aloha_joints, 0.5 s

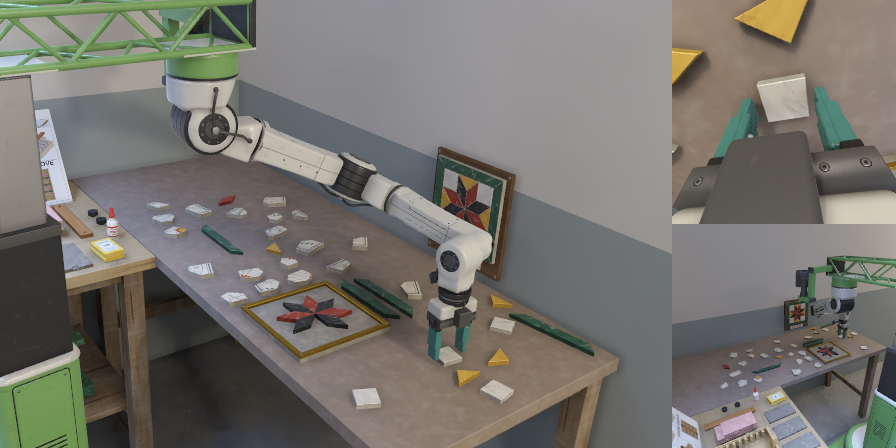R joints 13 66 93 68 -68 -79 19, 652 -435 26, 0 0 -100, -97 24 0, 62. Torso joints 500. Base. Camera -487 -1238 897, 64 66 -40, 73 -68 5
[0.232, 1.151, 1.624, 1.192, -1.195, -1.375, 0.339, 0.66, 0.500, 0.000, 0.000, 0.000]

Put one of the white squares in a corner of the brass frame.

[0.231, 1.144, 1.627, 1.193, -1.183, -1.365, 0.337, 0.24, 0.500, 0.000, 0.000, 0.000]
